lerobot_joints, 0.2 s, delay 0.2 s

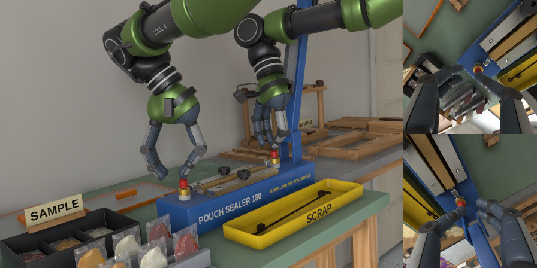R joints -13 8 76 13 -108 36, 474 -127 109, 20 -12 -97, 92 -33 22, 17, tips 0 -14 143, 12 20 147, -12 20 147. L joints -6 10 73 26 -107 48, 474 143 109, 8 6 -100, -76 -64 -9, 20, tips 0 17 143, 12 -20 147, -12 -20 147. Torso joints 831. Base. Camera -113 570 292, 75 -64 -17, -66 -75 -9
{"right_j1.pos": -13.0, "right_j2.pos": 8.4, "right_j3.pos": 75.9, "right_j4.pos": 13.3, "right_j5.pos": -108.2, "right_j6.pos": 35.6, "right_grip.pos": 14, "right_thumb_x.pos": 0.0, "right_thumb_y.pos": -14.5, "right_thumb_z.pos": 142.6, "right_index_x.pos": 11.5, "right_index_y.pos": 19.8, "right_index_z.pos": 146.6, "right_middle_x.pos": -11.5, "right_middle_y.pos": 19.8, "right_middle_z.pos": 146.5, "left_j1.pos": -5.9, "left_j2.pos": 9.7, "left_j3.pos": 73.4, "left_j4.pos": 25.6, "left_j5.pos": -106.8, "left_j6.pos": 48.4, "left_grip.pos": 16, "left_thumb_x.pos": 0.0, "left_thumb_y.pos": 17.4, "left_thumb_z.pos": 143.5, "left_index_x.pos": 11.5, "left_index_y.pos": -20.1, "left_index_z.pos": 146.8, "left_middle_x.pos": -11.5, "left_middle_y.pos": -20.0, "left_middle_z.pos": 146.6, "t1.pos": 830.7, "forward.pos": 0.0, "left.pos": 0.0, "turn_left.pos": 0.0}

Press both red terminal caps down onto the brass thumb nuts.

{"right_j1.pos": -13.0, "right_j2.pos": 8.7, "right_j3.pos": 75.0, "right_j4.pos": 12.9, "right_j5.pos": -107.7, "right_j6.pos": 35.6, "right_grip.pos": 27, "right_thumb_x.pos": 0.0, "right_thumb_y.pos": -32.4, "right_thumb_z.pos": 148.7, "right_index_x.pos": 11.5, "right_index_y.pos": 19.9, "right_index_z.pos": 146.6, "right_middle_x.pos": -11.5, "right_middle_y.pos": 20.8, "right_middle_z.pos": 146.6, "left_j1.pos": -6.0, "left_j2.pos": 9.7, "left_j3.pos": 72.7, "left_j4.pos": 24.9, "left_j5.pos": -105.9, "left_j6.pos": 48.3, "left_grip.pos": 23, "left_thumb_x.pos": 0.0, "left_thumb_y.pos": 26.3, "left_thumb_z.pos": 147.8, "left_index_x.pos": 11.5, "left_index_y.pos": -20.5, "left_index_z.pos": 146.8, "left_middle_x.pos": -11.5, "left_middle_y.pos": -20.4, "left_middle_z.pos": 146.6, "t1.pos": 828.4, "forward.pos": 0.1, "left.pos": -0.2, "turn_left.pos": 0.0}
